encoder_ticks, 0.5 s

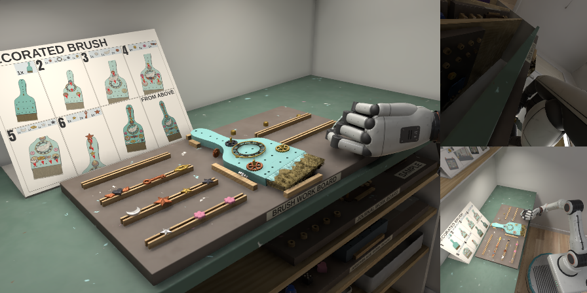R joints 89 45 94 38 120 90, 360 -551 859, 92 -39 -4, 39 92 0, 8, tips 24 45 155, 25 86 157, 9 64 89, -14 61 79, -31 60 72. Torso joints 369. Base. Camera 183 320 1205, 44 -80 -41, -89 -46 -4
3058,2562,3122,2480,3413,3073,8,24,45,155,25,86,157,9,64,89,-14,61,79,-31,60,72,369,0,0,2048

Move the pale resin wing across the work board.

3060,2567,3123,2477,3413,3067,0,24,47,154,25,84,156,9,64,89,-14,61,79,-31,60,72,369,0,0,2048
